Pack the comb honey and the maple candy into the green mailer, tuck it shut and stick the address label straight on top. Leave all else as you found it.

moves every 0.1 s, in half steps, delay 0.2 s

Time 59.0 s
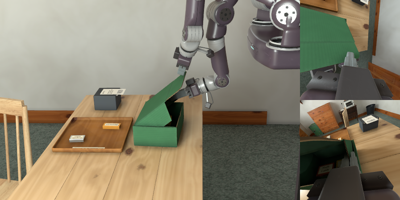C521 R515657654408537515520512597007e567568645 L528626639484581556532450581000e549512599

hold
R513506500502504499515
R526508499503510497500
R544496494496510498500
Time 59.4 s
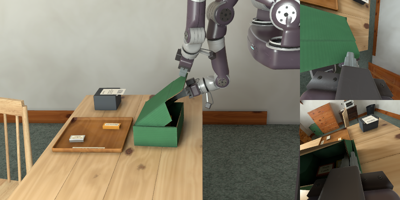C521 R515657654408536515521512597009e567569645 L529627639484581556532450581000e549513600

R557484493490510501500
R561480506484508500500e510474484 Le502496499
R554482530480504498500e486476517 Le502496499
R538494560481494493500e463482589
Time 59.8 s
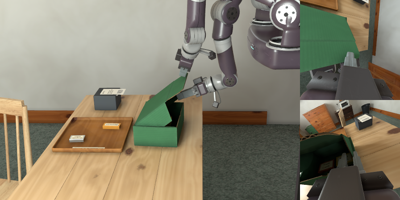C521 R525656654410538520528516595022e571567639 L529627639484581556532450581000e549513600

R519504581484486490478e462484662 Le500496500
R489510573481480487500
R458510549480474486500
R436508526481470484500
